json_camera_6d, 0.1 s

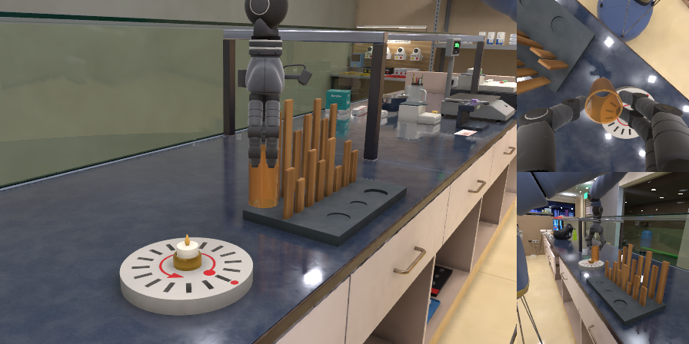R 10 -38 897, -2 97 25, -3 25 -97, 49, tips 0 -37 176, 15 35 178, -15 34 178. Base. Camera 423, 2 -96 -28
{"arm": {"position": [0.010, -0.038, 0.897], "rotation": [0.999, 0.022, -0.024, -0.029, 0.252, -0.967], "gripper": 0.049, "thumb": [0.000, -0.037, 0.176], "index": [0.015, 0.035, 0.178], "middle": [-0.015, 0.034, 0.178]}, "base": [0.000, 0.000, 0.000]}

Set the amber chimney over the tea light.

{"arm": {"position": [-0.029, -0.034, 0.863], "rotation": [0.999, 0.030, -0.022, -0.029, 0.250, -0.968], "gripper": 0.034, "thumb": [0.000, -0.018, 0.170], "index": [0.015, 0.019, 0.175], "middle": [-0.015, 0.018, 0.174]}, "base": [0.000, 0.000, 0.000]}
